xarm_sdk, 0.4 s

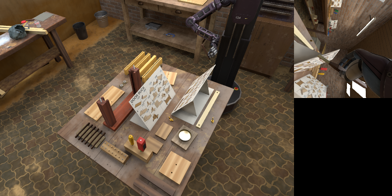R 455 -156 257, 83 -45 -34, 56 73 39, 8, tips 8 31 102, 21 49 104, 1 52 105, -8 34 48, -16 30 49. Base. Camera 1741 0 1232, -55 -33 -77, -44 90 -8
arm.set_servo_cartesian([454.5, -155.5, 257.0, 130.7, 58.8, 98.0])
arm.set_gripper_position(80)
arm.move_thumb(8.1, 30.6, 102.5)
arm.move_index(20.7, 49.2, 103.7)
arm.move_middle(0.7, 52.4, 104.7)
arm.move_ring(-8.1, 34.0, 48.4)
arm.move_little(-16.3, 30.2, 48.6)
base.move(0.0, 0.0, 0.0)

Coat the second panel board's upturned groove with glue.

arm.set_servo_cartesian([454.0, -155.7, 257.2, 130.6, 58.9, 98.0])
arm.set_gripper_position(0)
arm.move_thumb(14.6, 60.1, 86.0)
arm.move_index(17.2, 34.3, 96.7)
arm.move_middle(3.9, 36.2, 96.4)
arm.move_ring(-8.2, 34.0, 48.0)
arm.move_little(-15.7, 31.0, 48.3)
base.move(-14.2, -116.2, 4.1)
